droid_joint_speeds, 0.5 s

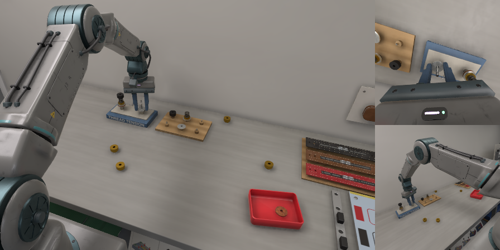R joints -15 61 -7 63 7 57 -15, 710 125 876, 0 -1 -100, -38 93 -1, 29. Torso joints 556. Base. Camera -73 -326 1435, 77 26 -58, 33 -94 3

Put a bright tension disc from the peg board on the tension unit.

[0.00, 0.00, 0.00, 0.01, 0.00, -0.01, 0.00, 0.62, 0.000, 0.000, 0.000, 0.000]
